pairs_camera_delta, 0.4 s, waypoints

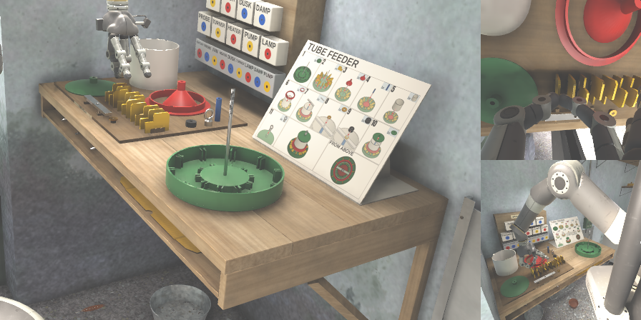R -352 -259 1769, -2 96 28, 56 25 -79, 0, tips 0 -14 174, 30 121 161, 0 5 175, -30 120 161. Camera 1433, 10 -91 -40

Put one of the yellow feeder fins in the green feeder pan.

position x=-2 y=+22 z=+11 grip=+7 thumb thumb_x=+0 thumb_y=-2 thumb_z=+2 index index_x=+0 index_y=+4 index_z=-4 middle middle_x=+0 middle_y=+8 middle_z=+3 ring ring_x=+0 ring_y=+4 ring_z=-4
